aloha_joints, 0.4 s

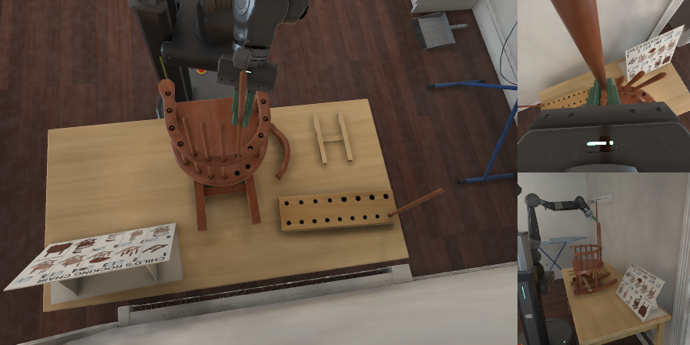R joints 62 16 73 -24 57 38, 202 -554 614, -3 -66 -75, -100 5 0, 10. Torso joints 452. Base. Camera 231 -891 1303, 3 32 -95, 99 12 7
[1.079, 0.274, 1.278, -0.417, 0.990, 0.666, 0.09, 0.452, 0.000, 0.000, 0.000]

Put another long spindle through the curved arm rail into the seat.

[1.082, 0.271, 1.367, -0.443, 0.905, 0.711, 0.00, 0.452, 0.000, 0.000, 0.000]
